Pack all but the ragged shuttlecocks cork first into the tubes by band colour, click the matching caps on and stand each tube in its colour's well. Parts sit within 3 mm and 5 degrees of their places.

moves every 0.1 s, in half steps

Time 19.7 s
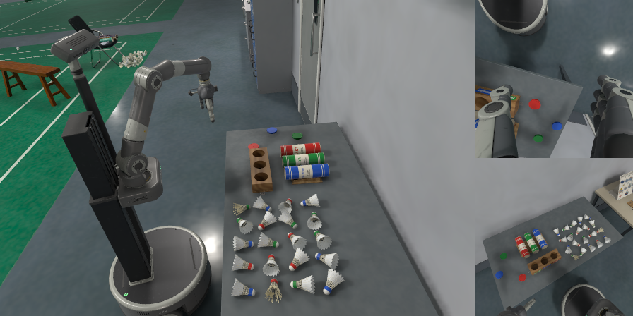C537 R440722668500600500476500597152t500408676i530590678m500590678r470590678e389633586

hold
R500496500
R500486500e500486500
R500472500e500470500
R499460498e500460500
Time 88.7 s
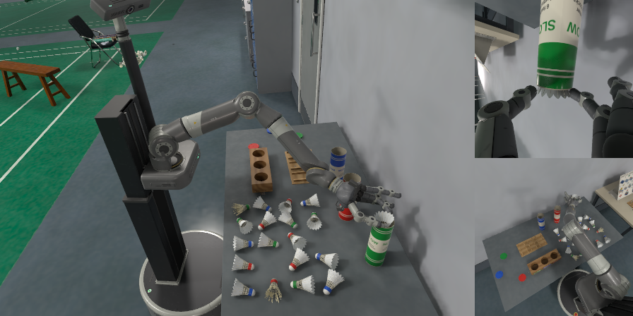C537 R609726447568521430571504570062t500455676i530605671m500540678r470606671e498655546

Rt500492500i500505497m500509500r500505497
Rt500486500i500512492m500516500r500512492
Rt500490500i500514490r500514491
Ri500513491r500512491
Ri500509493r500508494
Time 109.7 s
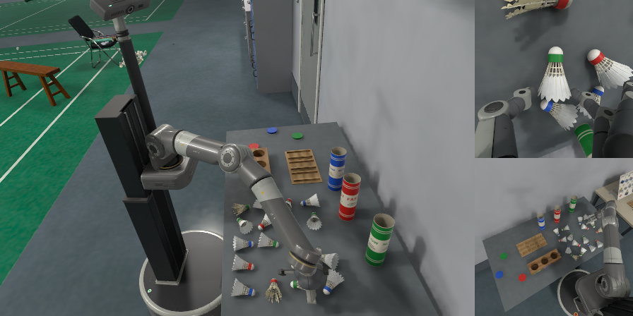C537 R544776416519595525513472595062t500456676i530622659m500541678r470622659e484670475

Ri500493506r500493506
Ri500492506m500494499r500492506
Ri500492506r500492506
Ri500493505r500492505
Ri500493505r500493505
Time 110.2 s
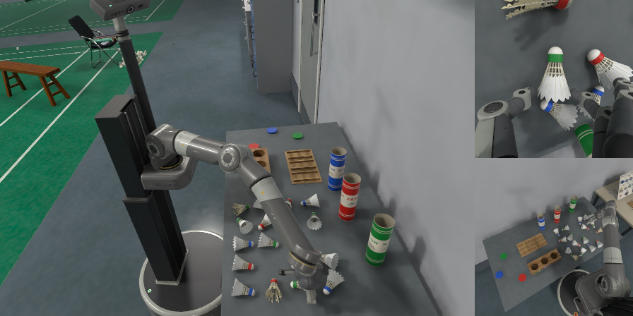C537 R544776416519595525513472595062t500456676i530611667m500541678r470611668e484670475

hold
Rr500496503
R501494502
R501464502499500496500r500499500
R503430501498500488500t500504500m500494499
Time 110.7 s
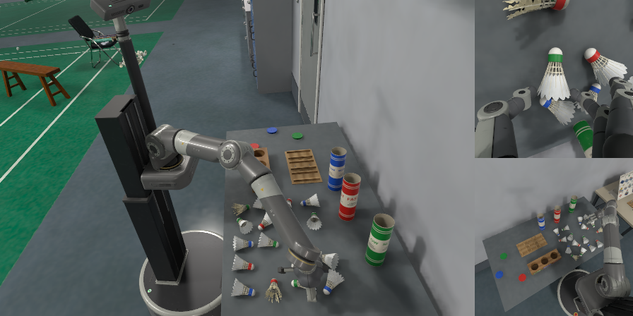C537 R544771416521595525512472595061t500456676i530607670m500540678r470606671e484667476

R513406506495502479500
R526402514491502469500r500499500
R540404522490500465500
R547408526492500465500
R556414527492502465500
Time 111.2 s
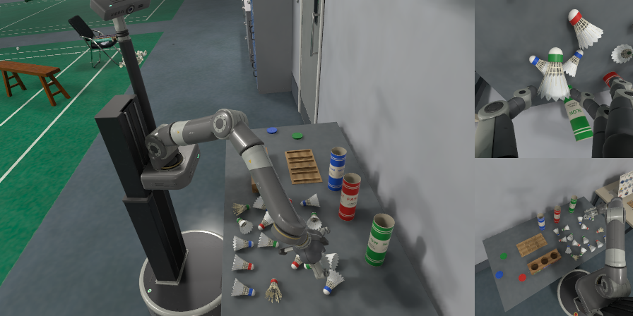C537 R554745421549585517506477597060t500456676i530607670m500539678r470605671e481641486

R560418528491502463500
R564422531491502463500
R566424532491502463500
R571428533489502463500
R571430533489502463500
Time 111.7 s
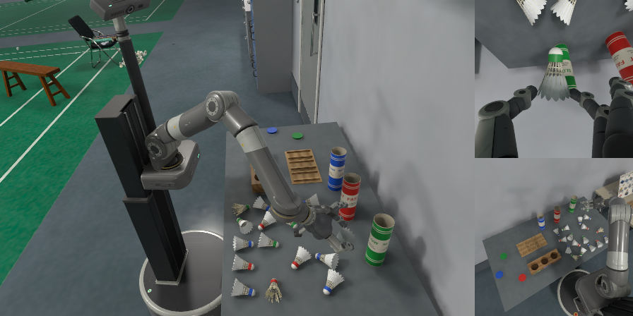C537 R574723430576564509501485599060t500456676i530607670m500539678r470605671e476627494

R573434534491502463500
R575436533491502461500
R578440536491502461500
R581442537491502461500
R585448538489502462500
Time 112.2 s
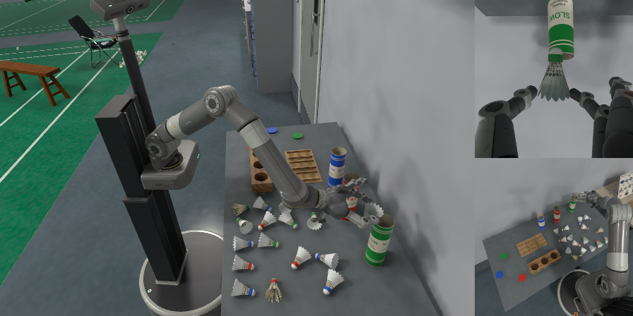C537 R596705439594534503499494600060t500456676i530607670m500539678r470605671e476624497

R585460536489502463500e529532509
R565494528493500468500e532544501
R541522520495500472500
R520524508496502482500
R507512502497502492500
